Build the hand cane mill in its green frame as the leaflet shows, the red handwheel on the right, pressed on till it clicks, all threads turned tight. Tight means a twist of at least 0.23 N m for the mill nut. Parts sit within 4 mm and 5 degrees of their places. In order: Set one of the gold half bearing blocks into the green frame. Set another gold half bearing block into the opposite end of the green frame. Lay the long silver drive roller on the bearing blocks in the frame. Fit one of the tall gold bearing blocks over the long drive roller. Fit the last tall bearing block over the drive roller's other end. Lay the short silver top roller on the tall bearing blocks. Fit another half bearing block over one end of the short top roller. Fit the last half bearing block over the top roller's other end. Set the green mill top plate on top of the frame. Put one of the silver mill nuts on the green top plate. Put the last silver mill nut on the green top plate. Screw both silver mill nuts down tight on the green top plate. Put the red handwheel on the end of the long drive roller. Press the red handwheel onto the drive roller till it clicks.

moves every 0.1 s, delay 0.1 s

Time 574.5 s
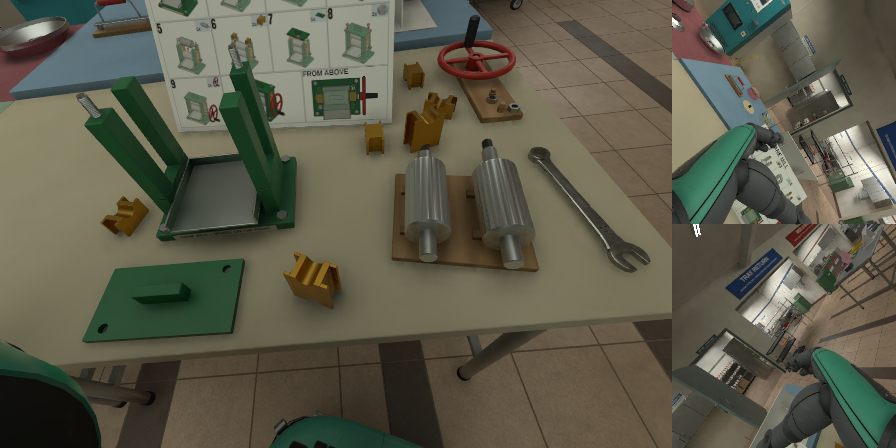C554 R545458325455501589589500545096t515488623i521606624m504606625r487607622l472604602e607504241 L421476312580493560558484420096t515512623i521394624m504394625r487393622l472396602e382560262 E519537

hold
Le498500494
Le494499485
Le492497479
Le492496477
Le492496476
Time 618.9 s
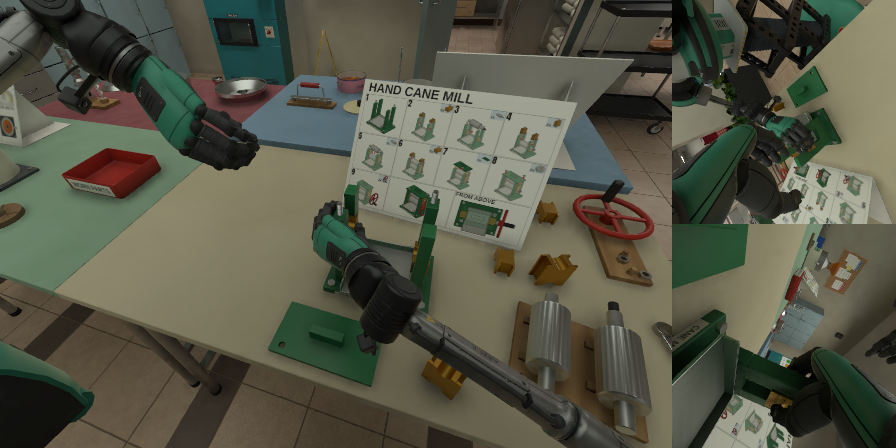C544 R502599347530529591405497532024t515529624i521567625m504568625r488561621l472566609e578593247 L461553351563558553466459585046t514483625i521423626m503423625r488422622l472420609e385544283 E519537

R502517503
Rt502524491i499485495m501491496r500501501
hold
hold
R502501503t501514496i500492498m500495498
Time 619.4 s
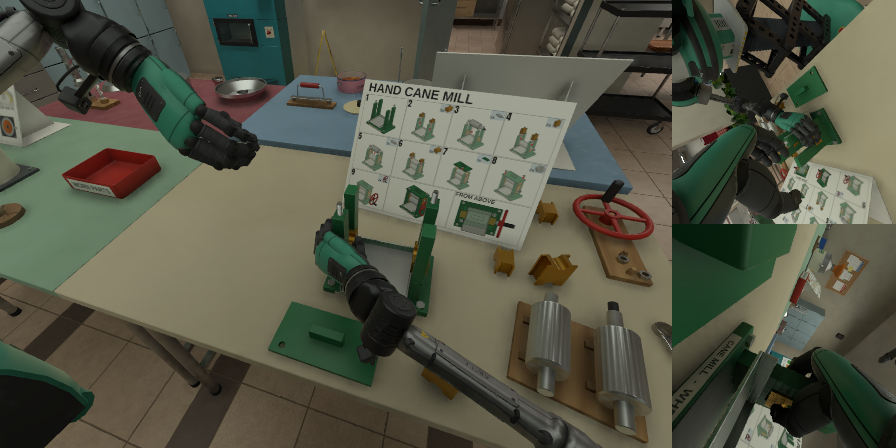C544 R501606347529528591405497532024t515529624i520567625m504568625r488561621l472566609e577595244 L461553351563557553466459585046t514483625i521423626m503423625r488422622l472420609e385544283 E519537

Rt500501500i501499500m499500500
Rt500499500i501501500m500501500r500501500l500501500
Rt500499500i500502500m500502500r500502500l500502500
Rt500499500i500502500m500502500r500503500l500503500
R502500502t500498500i500503500m500503500r500504500l500504500
Rt500490500i500507500m500507500r500513501l500511500
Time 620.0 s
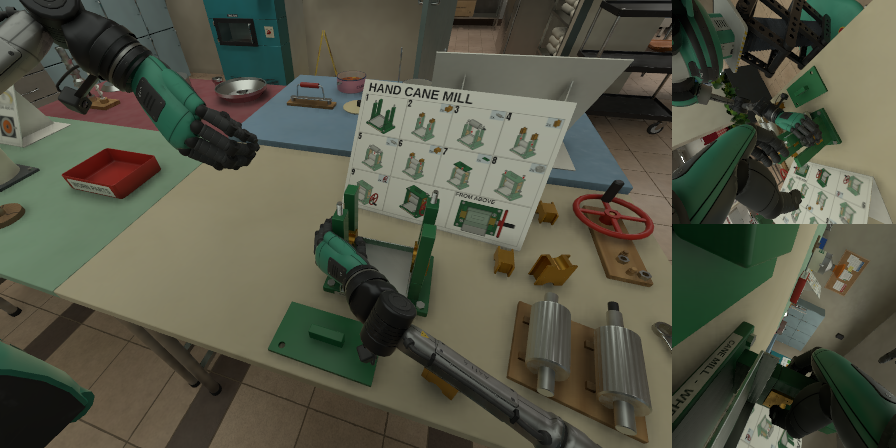C544 R502606347530528591405497532029t515526624i521570625m504571625r488562620l472568609e577595244 L461553351563558553467459585046t514483625i521423626m503423625r488422622l472420609e385544283 E519537

Rt500490500i500507500r500514501l500512500
Rr500516501l500507500
Rr500507501l500505499
Rr500502500
Rl500502500
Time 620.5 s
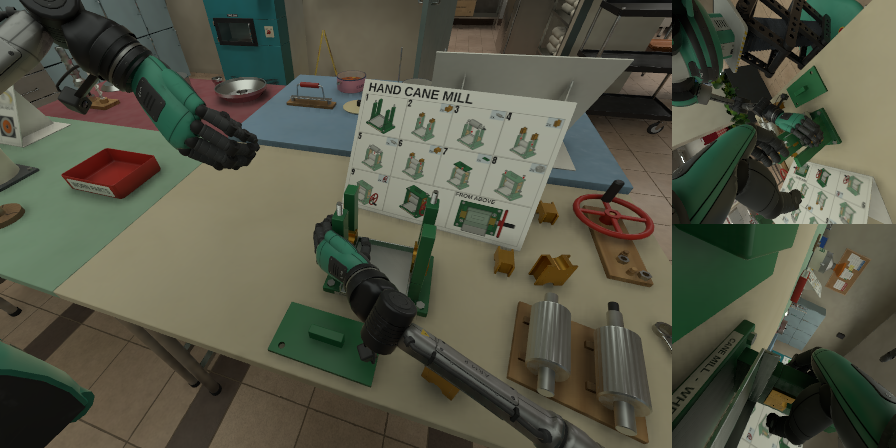C544 R502606347530529591405497532046t515517624i521577625m504577625r488580622l472580609e577595244 L461553351563558553467459585046t514483625i521423626m503423625r488422622l472420609e385544283 E519537

R499498496r500498500l501500500e502498501
R496493488
R493488480l500499500
R491485472
R490483468
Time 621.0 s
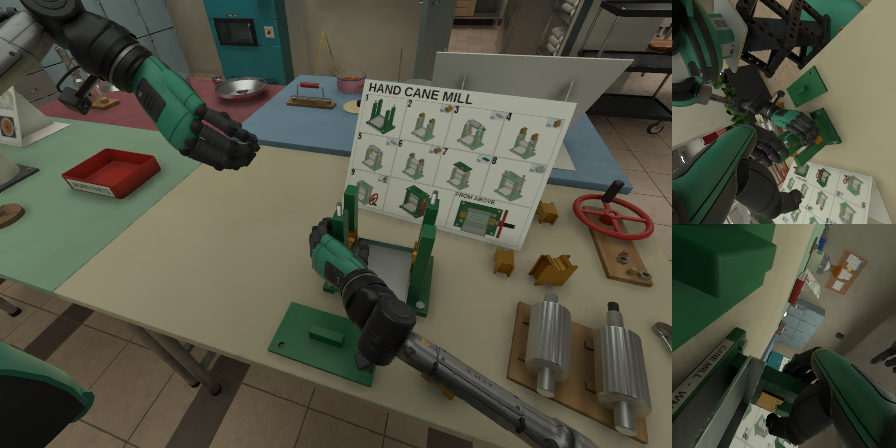C544 R500603342530529591405497532046t515516624i521577625m504577625r488578622l473580609e578595244 L461553351563558553467459585046t514483625i521423626m503423625r488422622l472420609e385544283 E519537

R489482467
R490483471
R491486475
R494491483
R497496491
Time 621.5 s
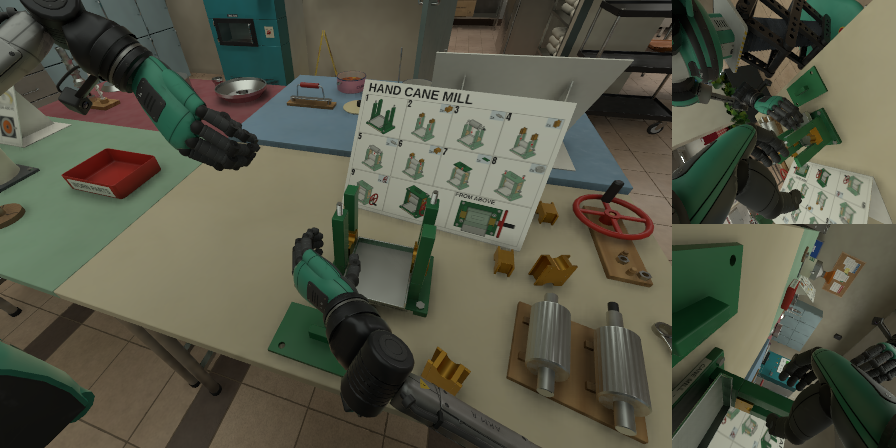C544 R495595328530529591405497532046t515516624i521577625m504577625r488578622l472580609e577597240 L461553351563558553467459585046t514483625i521423626m503423625r488422622l472420609e385544283 E519537

hold
R500499500500499500500
hold
hold
E499500
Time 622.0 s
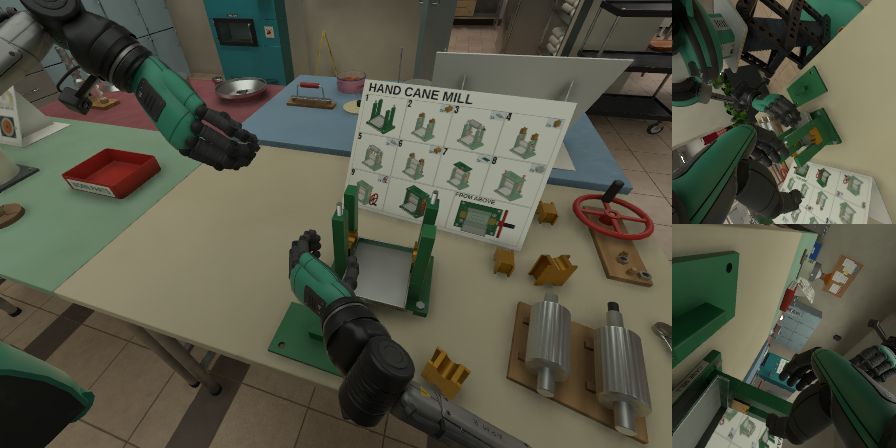C544 R495595327529529591405497531046t515516624i521577625m504577625r488578622l472580609e577597239 L461553351563558553467459585046t514483625i521423626m503423625r488422622l472420609e385544283 E519537

E484502
E457506
E429510
E416512
E427510
hold
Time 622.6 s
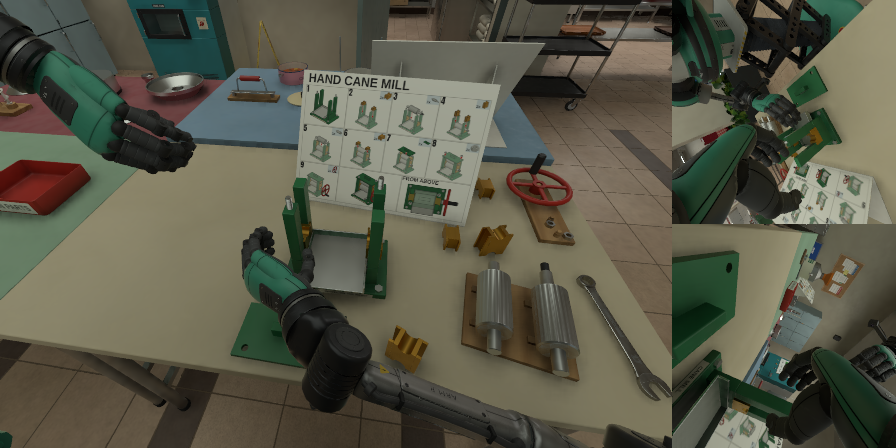C546 R474594324509529595401497510046t515516624i521577625m504577625r488578622l472580609e573597256 L436552340550558565449459576046t514483625i521423626m503423625r488422622l472420609e376543257 E506539

hold
hold
hold
hold
hold
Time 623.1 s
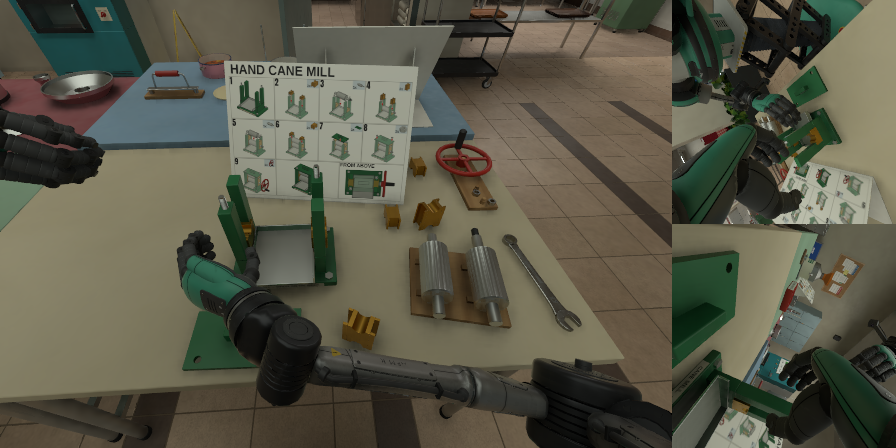C548 R459593319494529596400497494046t515516624i521577625m504577625r488578622l472580609e568596267 L419552329539558572438459567046t514483625i521423626m503423625r488422622l472420609e373543237 E497540

hold
R501489494496499500500t500495500i500506500m500506500r500506500l501504500
R502476488491499501500t500489500i500511500m500511500r500511500l501508500
R505462483486498501500t500485500i500515500m500515500r500515500l501510499e493491516
R508457482483497501500e491488520
R513455485481496501500
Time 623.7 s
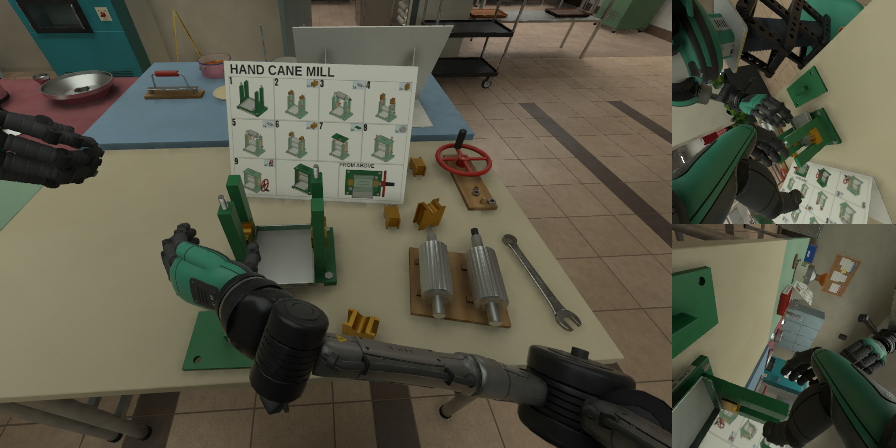C548 R461584314491541591400495493070t515504624i521590625m504590625r488590622l473589609e567595270 L419552329539558572438459567046t514483625i521423626m503423625r488422622l472420609e373543238 E497540

R518456489480497501500l500503499
R524458496480498501500
R529461501480498501500
R537466507480499501500l499501500
R543470512480499501500
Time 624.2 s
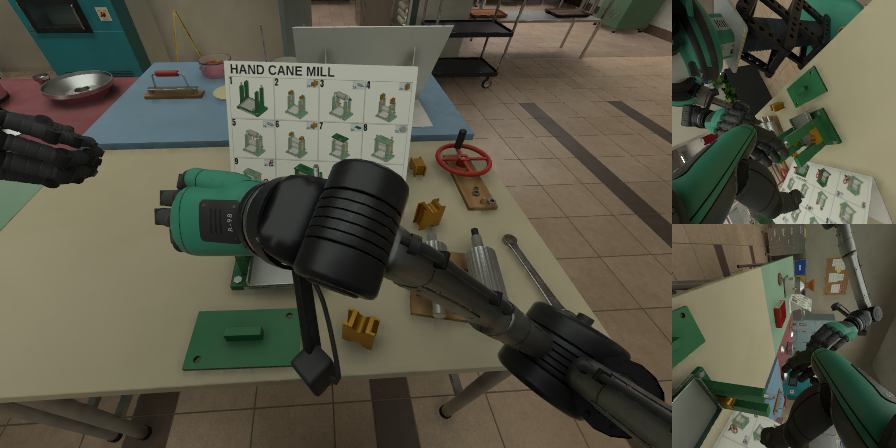C548 R471564310486569571401490490078t515500624i521593625m504593625r488593622l473593608e564588279 L419552329539558572438459567046t514483625i521423626m503423625r488422622l472420609e373543238 E497540

R549477517480500501500l499501500e512493505
R552483521482501501500l500501500e515495501
R554491523484501501500e519498498
R554497523485501501500e522498495
R554503523486502501500e523501491
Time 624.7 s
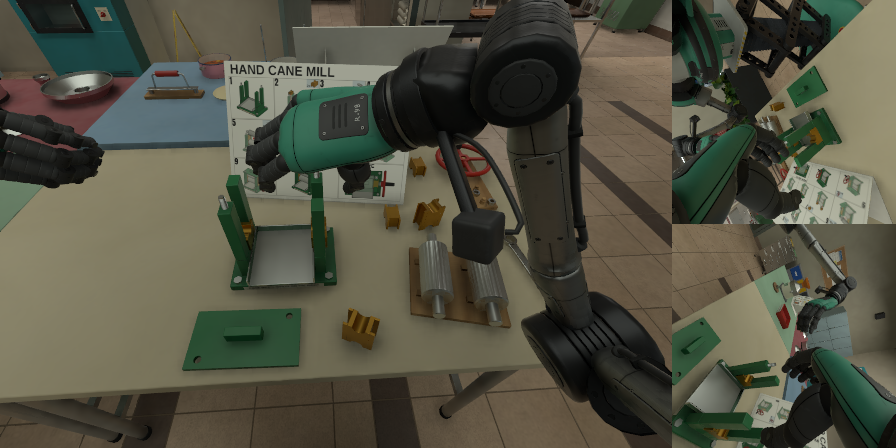C548 R496556317483586548401485493078t515500624i521593625m504593625r488593622l472593608e570584281 L419552329539558572438459567046t514483625i521423626m503423625r488422622l472420609e373543237 E497540

R554507522488503501500e526500488
R554514520490503500500e537498484
R554518518490503500500e538498481
R552521515491503501500
R551524512492503502500
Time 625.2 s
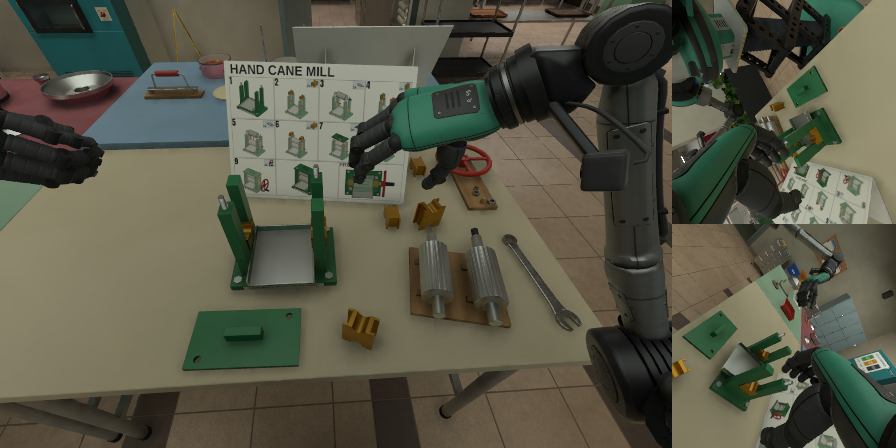C548 R522562326483594531402482500078t515500624i521593625m504593625r488593622l473593608e585584275 L419552329539558572438459567046t514483625i521423626m503423625r488422622l472420609e373543237 E497540

R549528508494503501500
R547530505494503501500
R545533502495503501500
R544536500495503501500
R542538496496504501500e507511467
